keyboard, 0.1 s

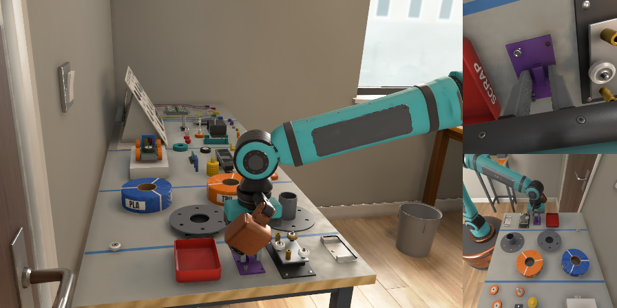R 58 474 732, 0 100 0, 98 0 21, 24. Base. Camera 494, 1 32 95, 100 -4 0

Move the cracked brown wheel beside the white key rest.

> r3
